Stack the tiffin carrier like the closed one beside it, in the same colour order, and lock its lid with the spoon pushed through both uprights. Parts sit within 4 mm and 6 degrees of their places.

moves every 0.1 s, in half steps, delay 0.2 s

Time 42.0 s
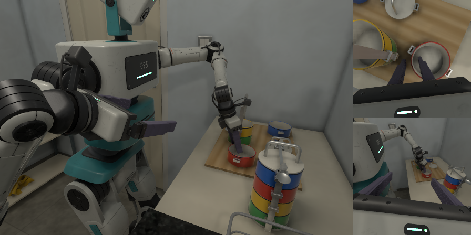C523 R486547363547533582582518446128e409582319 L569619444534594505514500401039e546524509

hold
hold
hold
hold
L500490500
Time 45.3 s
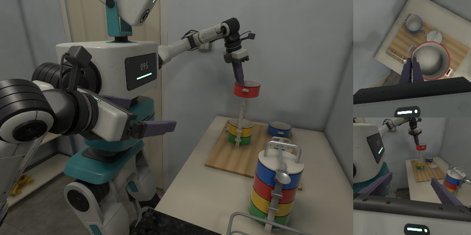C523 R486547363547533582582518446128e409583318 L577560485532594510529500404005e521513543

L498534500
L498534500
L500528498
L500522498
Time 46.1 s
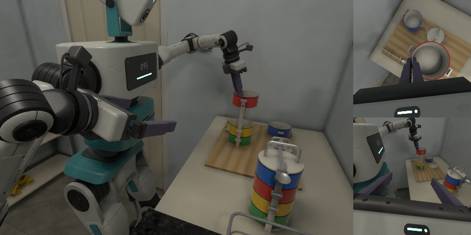C523 R486547363547533582582518446128e409583318 L577572485533594509528500404005e520516545

hold
L500512500
L500526500
L500546500
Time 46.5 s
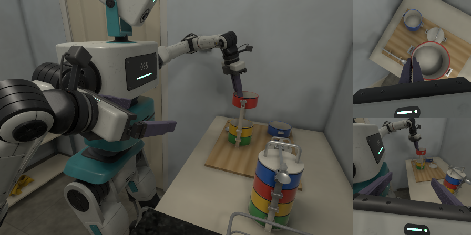C523 R486547363547533582582518446128e409583318 L577573485533594509528500404005e520517545

L500560500
L500564500
L500562500
L500550500
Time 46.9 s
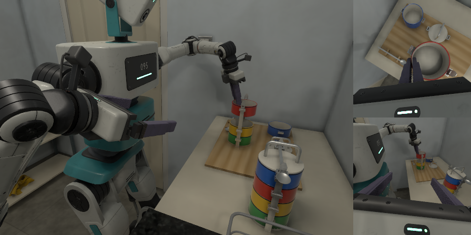C523 R486547363547533582582518446128e409583318 L577585485533594509528500404005e520520545

L500536500e503500496
L498526500e503500496
L500516498
L500508500
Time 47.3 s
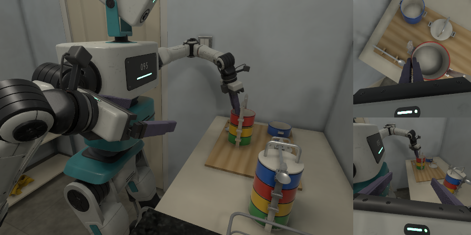C523 R486546363547533582582518446128e409583318 L577594485533594509528500404005e521522545

L500502500
hold
hold
L500502500500500502535
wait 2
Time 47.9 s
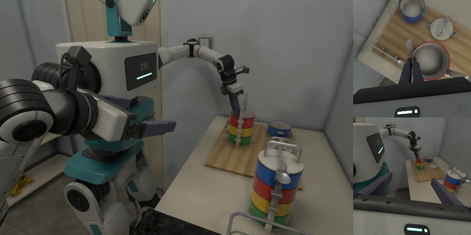C523 R486547363547533582582518446128e409583318 L577595485533594509528500404005e521522545

hold
hold
hold
L498492500
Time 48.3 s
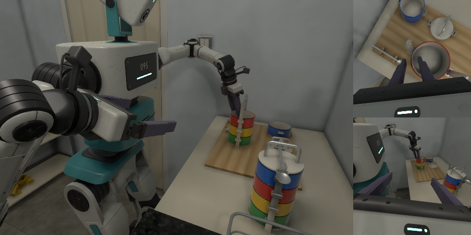C523 R486547363547533582582518446128e409583318 L577596485533594509528500404040e521522545

L492476499
L486456500
L479438503
L485434526500498498500
